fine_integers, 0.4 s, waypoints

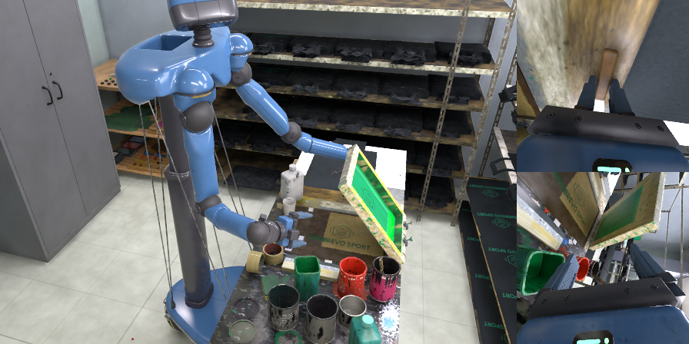R 468 -247 273, 55 74 -39, 10 41 91, 94. L 603 382 18, 15 0 -99, -2 100 0, 27. Base. Camera 667 -1416 1255, -25 81 -53, 96 28 -2
46829,-24652,27290,5391,22467,14073,9400,60315,38186,1795,-250,29892,-25,2676,0,0,0

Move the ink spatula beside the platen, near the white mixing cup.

46802,-24663,27305,5388,22464,14074,9400,60183,37997,2285,-52,29852,-26,46,-9,-9,0
